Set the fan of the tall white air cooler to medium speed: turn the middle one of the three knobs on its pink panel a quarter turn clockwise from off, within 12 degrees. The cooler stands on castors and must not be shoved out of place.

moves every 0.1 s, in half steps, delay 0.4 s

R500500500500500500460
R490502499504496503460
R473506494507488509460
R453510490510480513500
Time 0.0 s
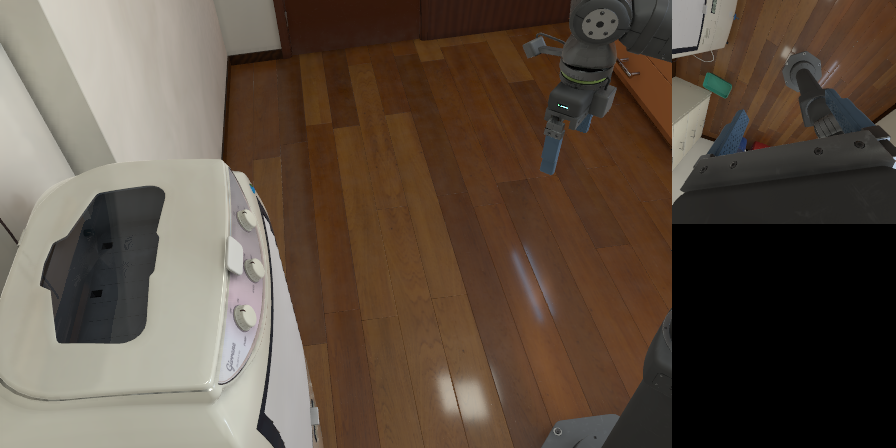C547 R574660429500600500564500577110

R439510488514476516467
R429512487516472518500
R421514486515472520500
R419516483515472520500
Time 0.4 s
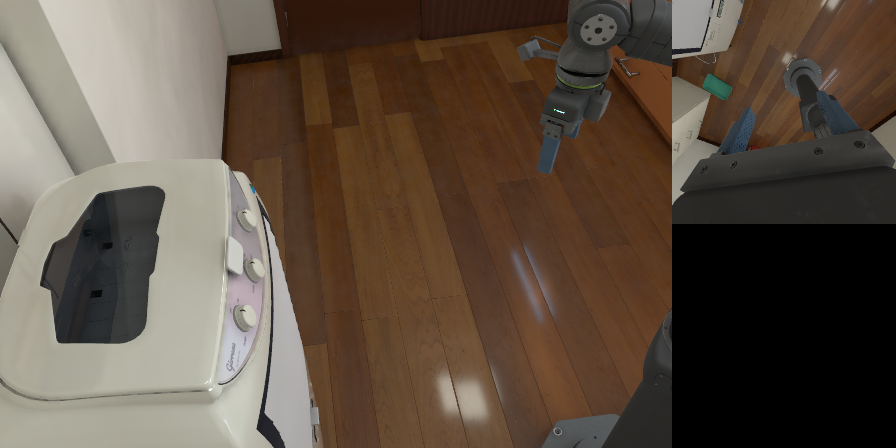C547 R570661428496600503559500581078

R421514484515472520500
R421514484515472520500
R419514483515472520500
R421514484514474520500
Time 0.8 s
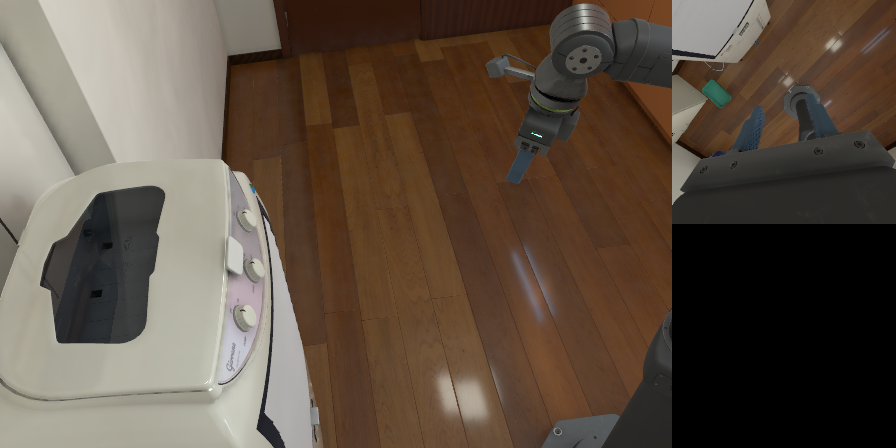C547 R554664425481597513541496591056

R421514484515472520500
R419514483515472520500
R419514483515472520500
R421514484515472520500
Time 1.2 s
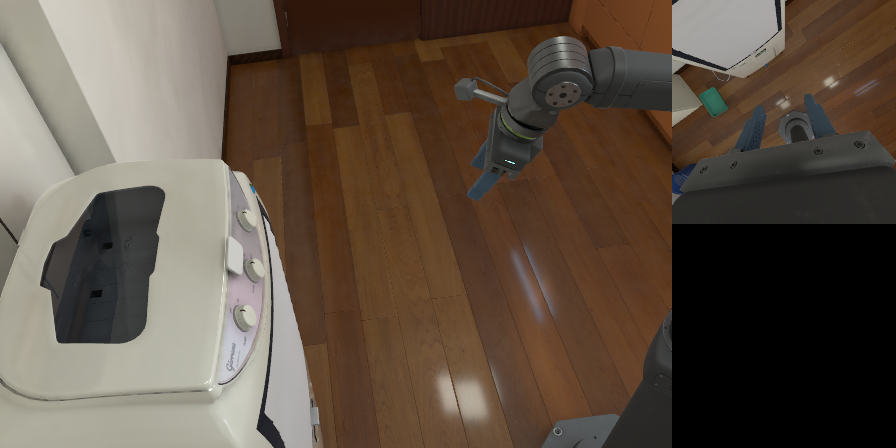C547 R536667421464591518522490597056

R422514482515472520500
R422516482515472520500
R423516484515472520500
R421516484515472520500
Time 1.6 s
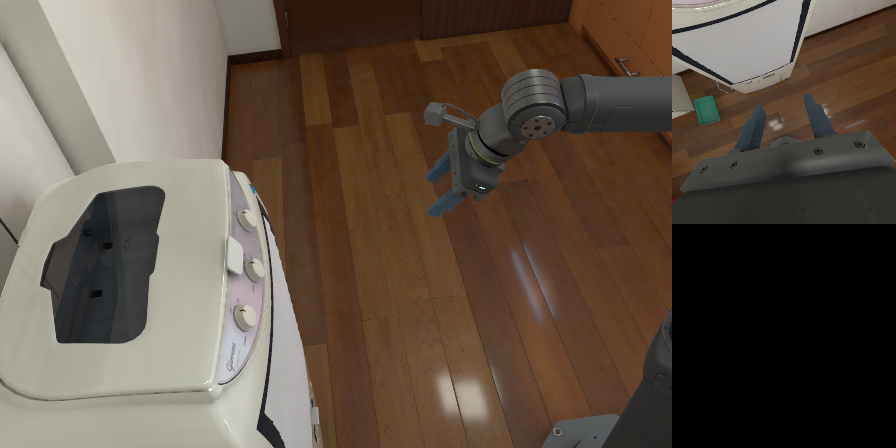C547 R519670417447583519503480598056

R421518484515472520500
R423518484516472518500
R423518484516472518500
R421518484515472520500
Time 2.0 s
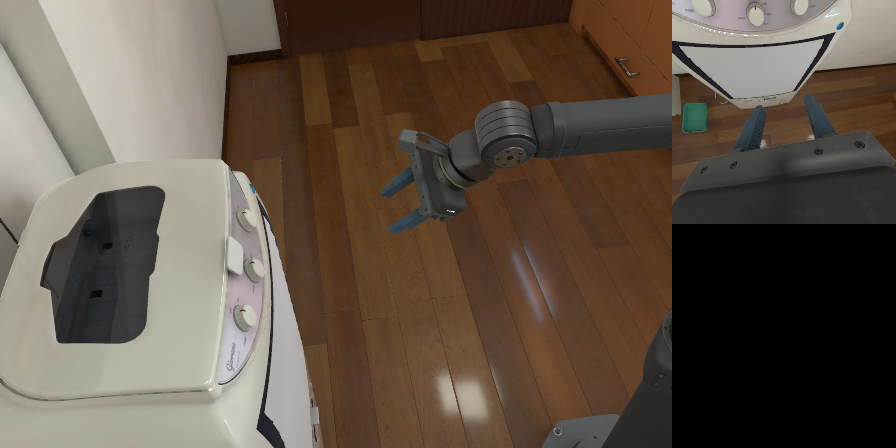C547 R502674413432572515486468594056

R423520484515472520500
R429520487514474520500
R433520487514474518500
R445518491512478516500
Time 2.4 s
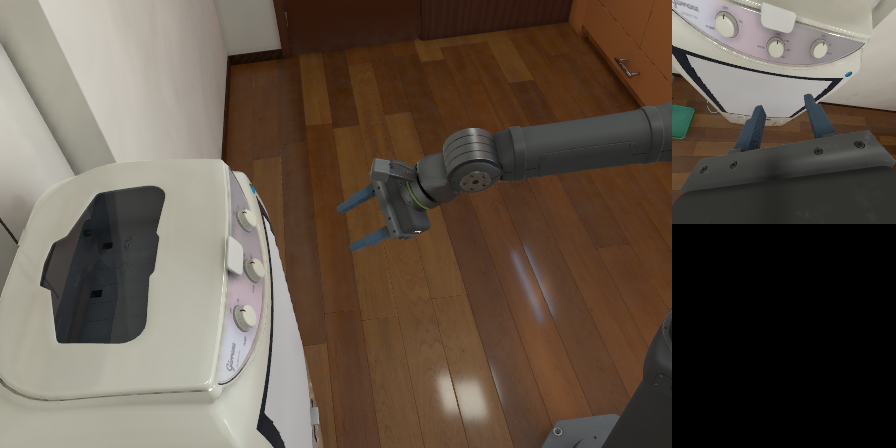C547 R484678409420560507472454584056

R459514493508484513500
R474510497505490509500
R484506498
R492502499502498500500
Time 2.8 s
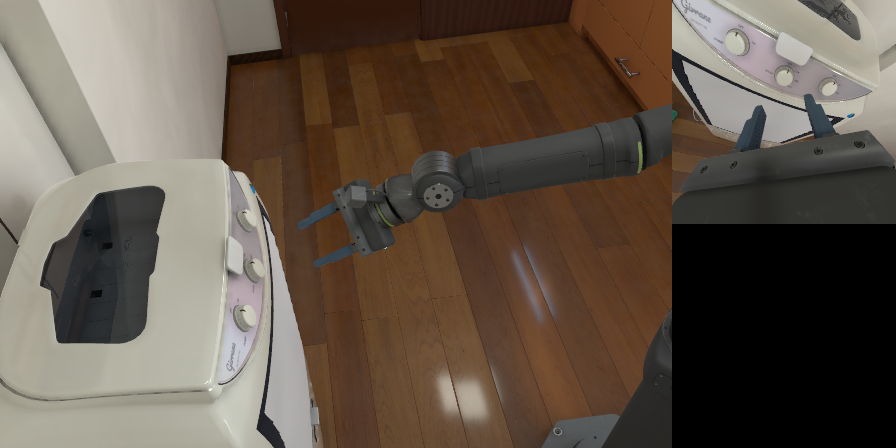C547 R469682405413548496464441572056

hold
R500502500
hold
hold
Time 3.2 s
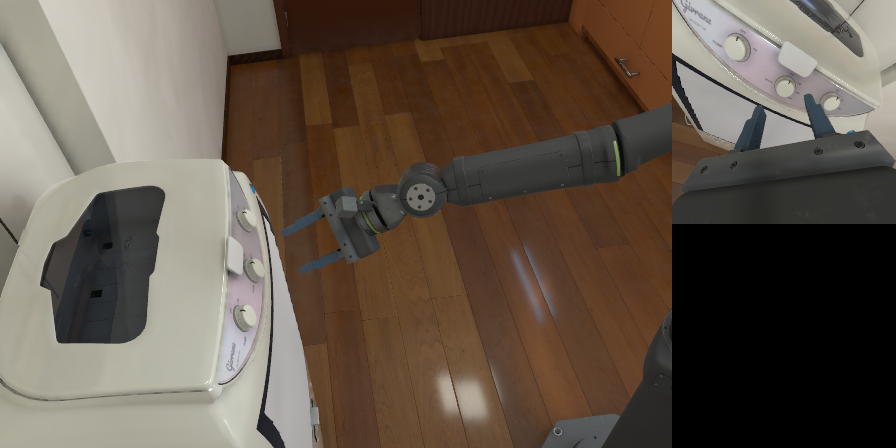C547 R464684405411544492463437568056

R498502500
R482510500
R464522501
R451530502
R447530501500498502500
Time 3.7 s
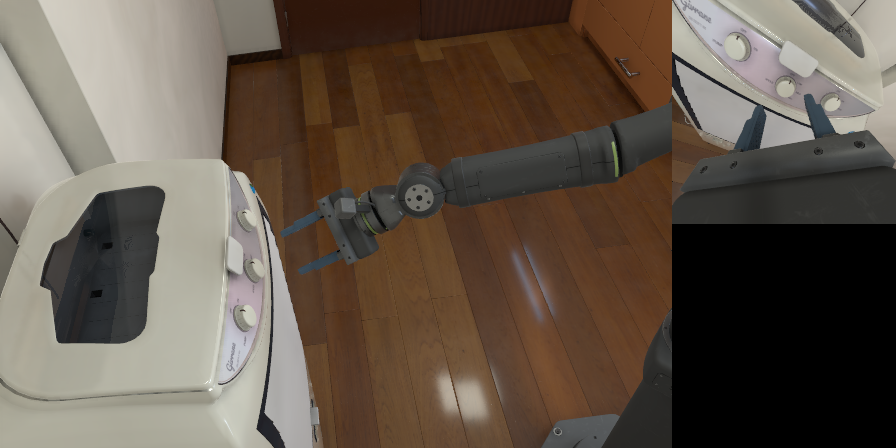C547 R463684405411544492462437567056

R450528499
R458522498
R472514498
R484508498
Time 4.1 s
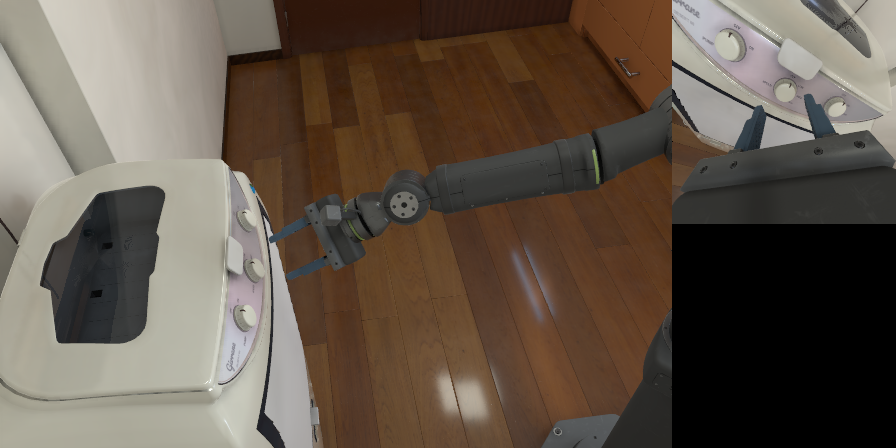C547 R457689405411544492462437567056

R492502499
hold
hold
hold
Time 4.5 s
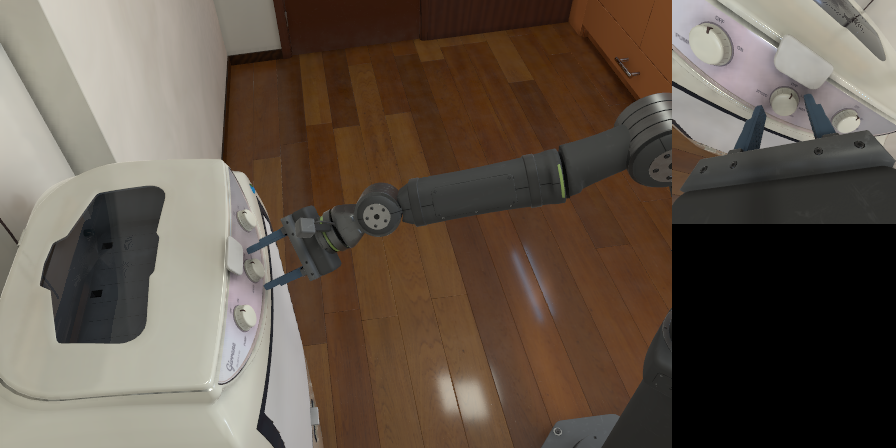C547 R447694405411544491462436567056

R502500500500500500460
R500500500500500500460
R500500500500500500460
R500500500500500500460
R500500498500500500490
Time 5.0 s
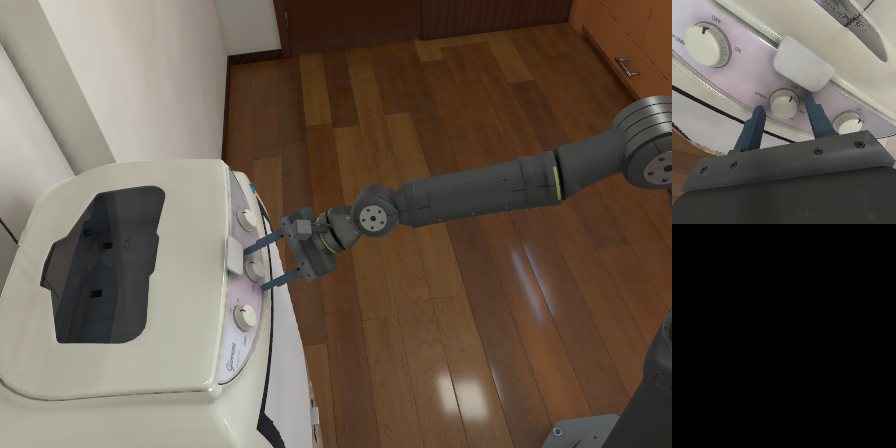C547 R446694405411544491462436567056

R500500498500500500490
R500500498490506499490
R500500498472514496500
R500500498450524495500
R500500500432532493500
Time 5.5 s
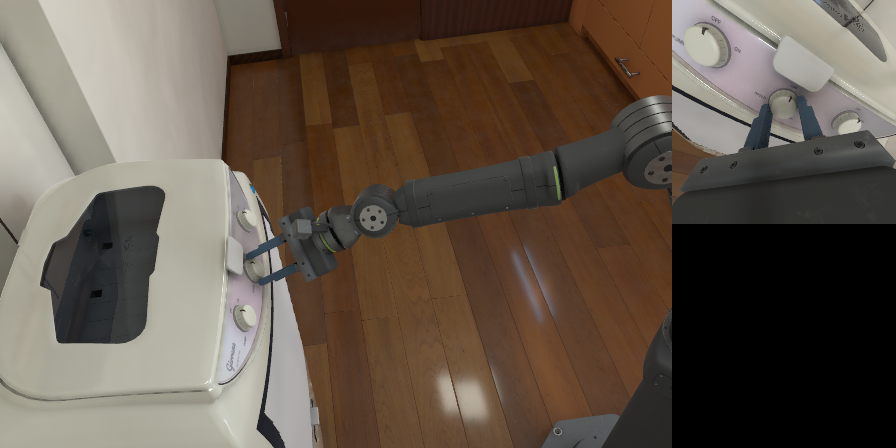C547 R446694405410544491462436567037

R500500500422538492500
R500500500414542493500
R500500500414540493500
R500500500418540493500
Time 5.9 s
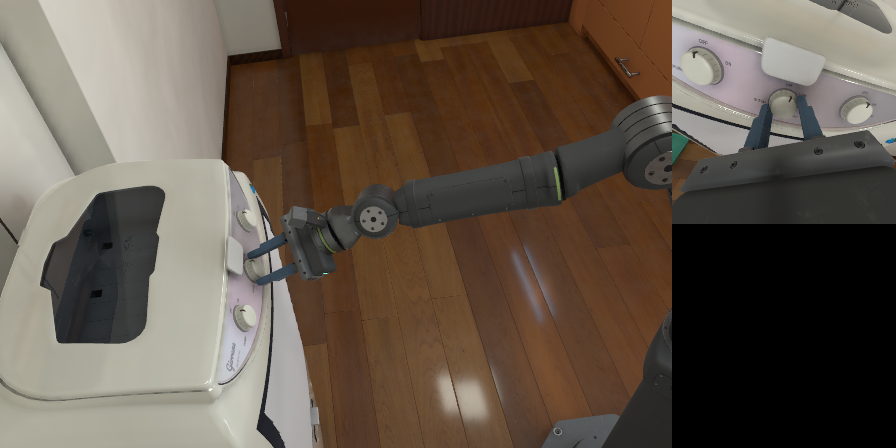C547 R446694405410544491472459587037

R500500500424536492500
R500500500434532493500
R500500502450524495500
R500500502468516498500
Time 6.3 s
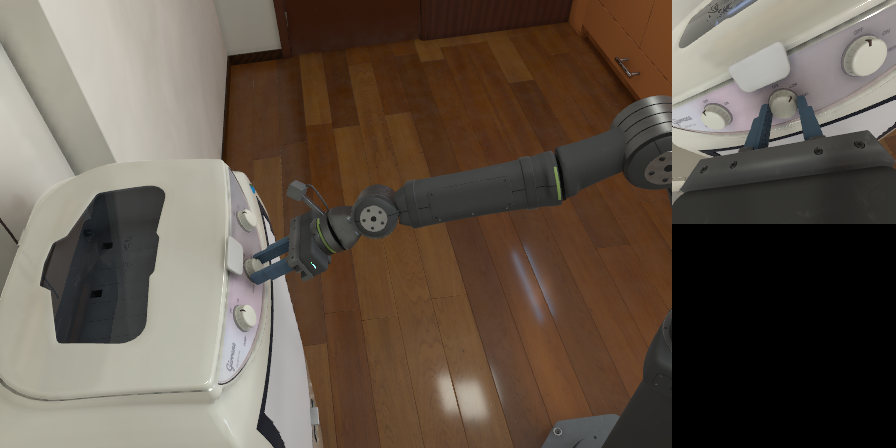C547 R446694404410544491500521598037

R500500502484508498500
R500500502494504499500
hold
hold
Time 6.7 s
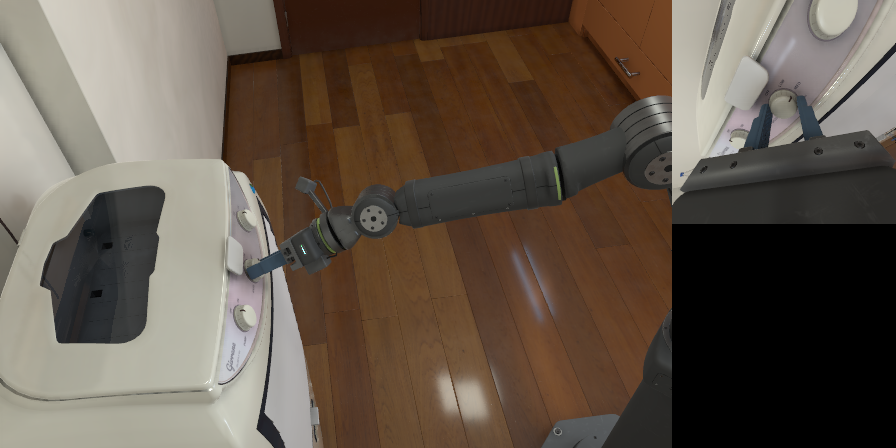C547 R446694404410544491521560577037

hold
hold
hold
hold
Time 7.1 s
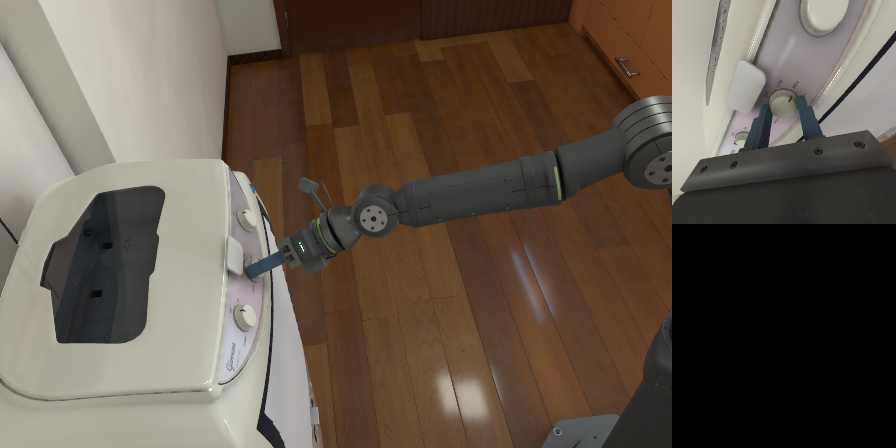C547 R446694404411544491524564573037

hold
R500500502500500500517
hold
hold
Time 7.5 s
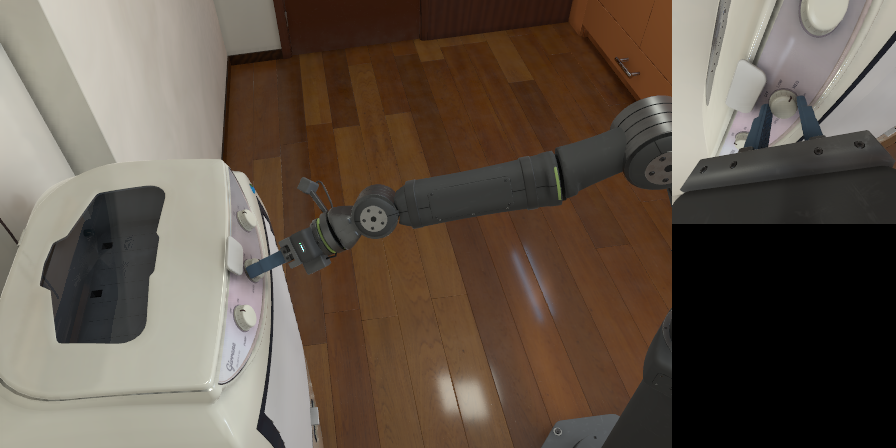C547 R446694404411544491524564573037

hold
hold
hold
R504500501
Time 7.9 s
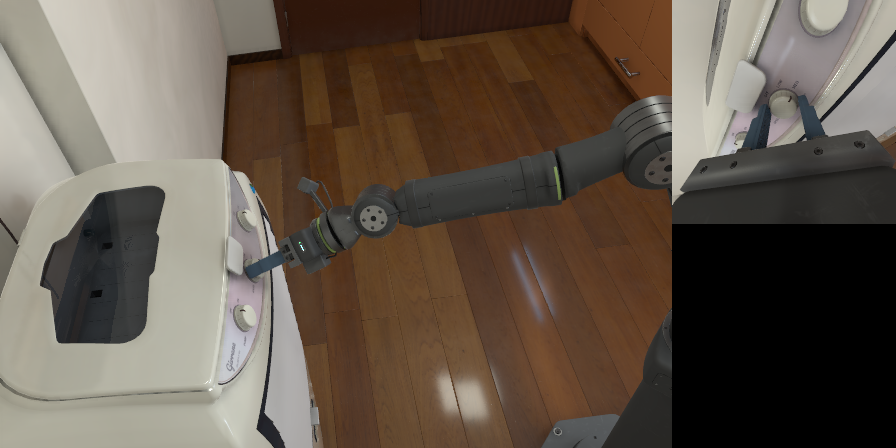C547 R446694404411544491524564573051

R516494502
R532484502
R552474505
R566466507
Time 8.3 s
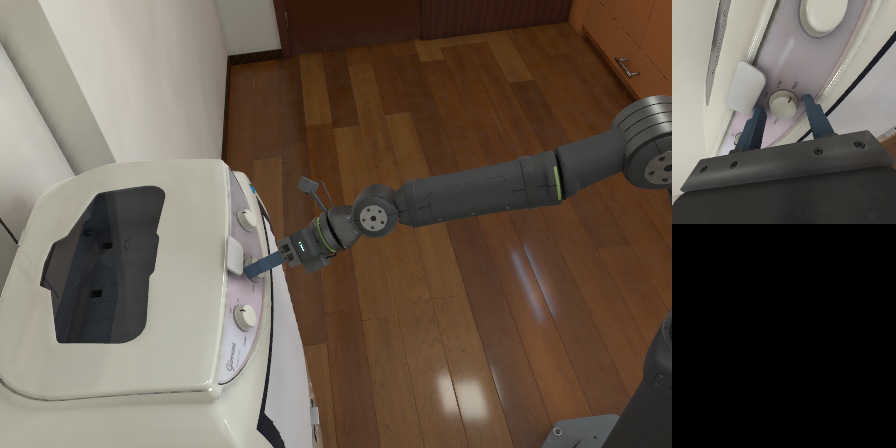C547 R446694405411544491524564573054

R576460508
R576464508
R566470507
R550478505
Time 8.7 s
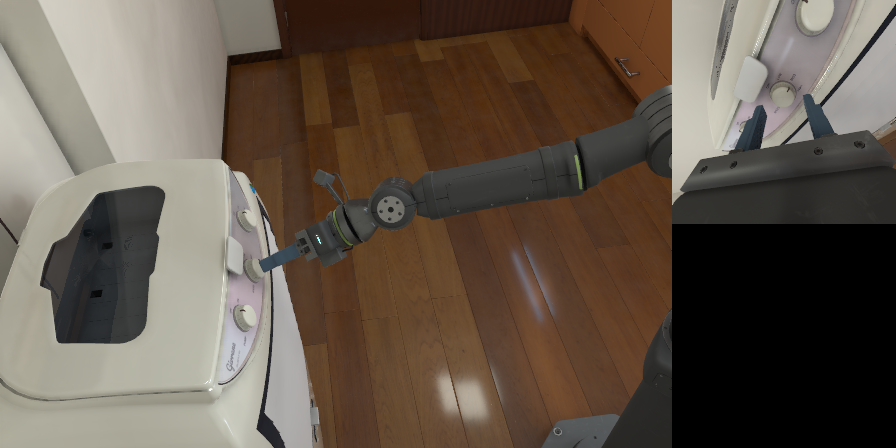C547 R455690405410544491524564573054

R530486502
R516492502
R506496501
hold
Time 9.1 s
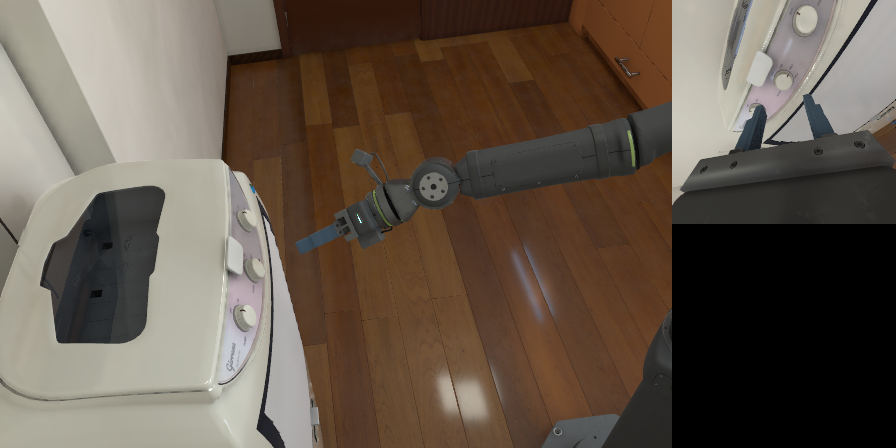C547 R470682407410543491524564573054

hold
hold
hold
hold
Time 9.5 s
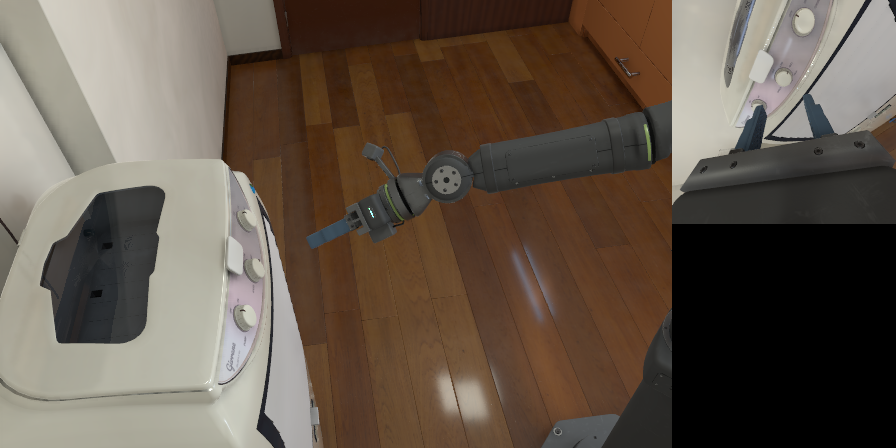C547 R474680407410544491524564573054

hold
hold
hold
hold
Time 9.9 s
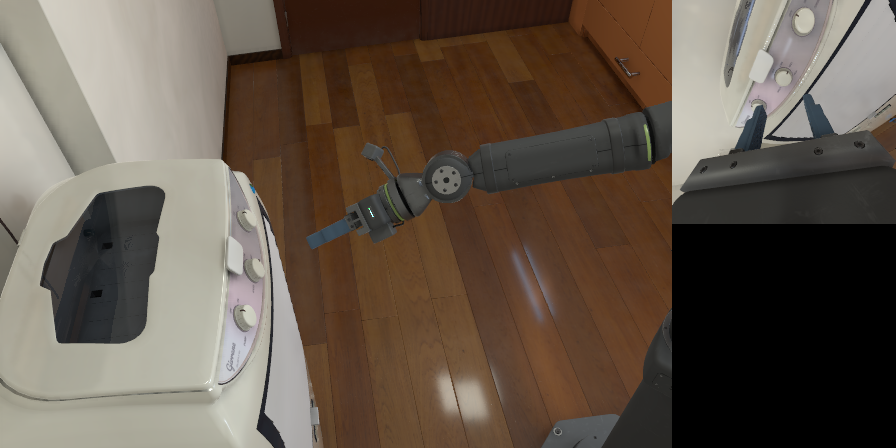C547 R474681407410544491524564573054

hold
hold
hold
hold
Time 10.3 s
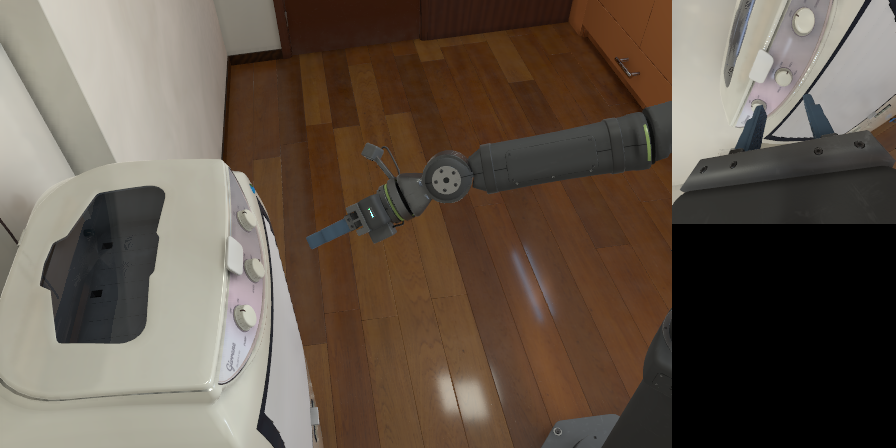C547 R474681407411544491524564573054

hold
hold
hold
hold
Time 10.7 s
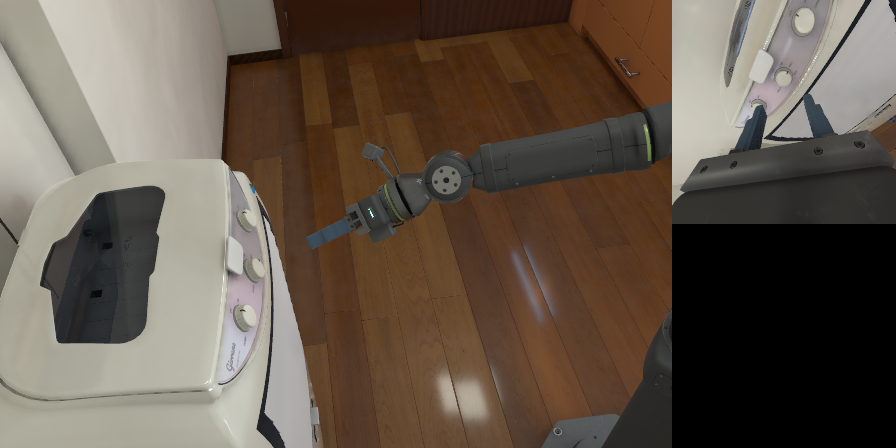C547 R474681407411544491524564573054

hold
hold
hold
hold
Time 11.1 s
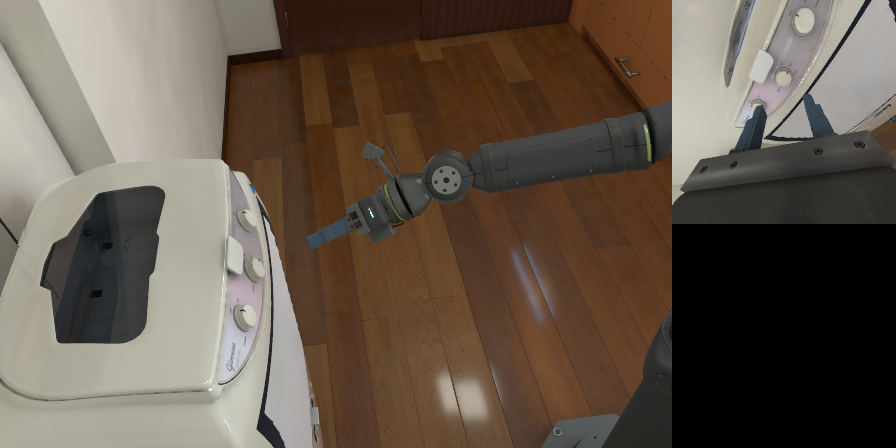C547 R474681407411544491524564573054

hold
hold
hold
hold
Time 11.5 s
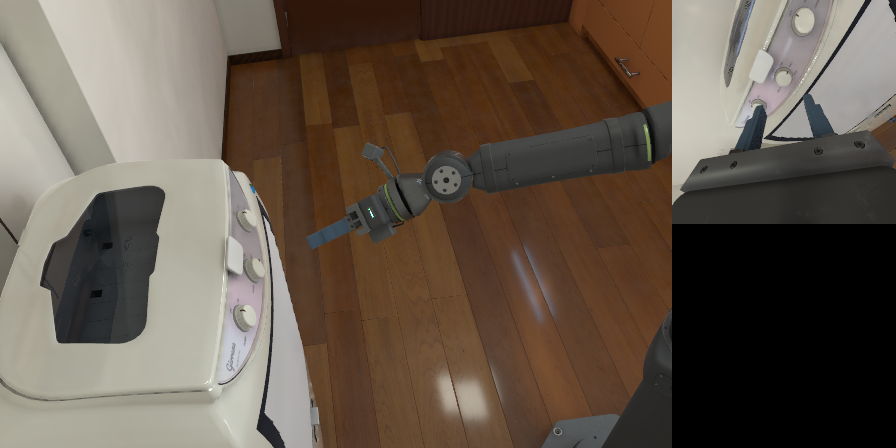C547 R474681407411544491524564573054

hold
hold
hold
hold
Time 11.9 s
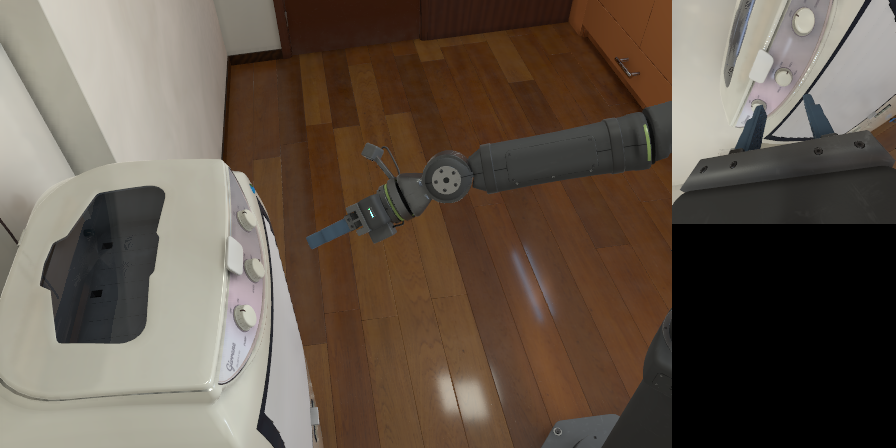C547 R474681407411544491524564573054

done
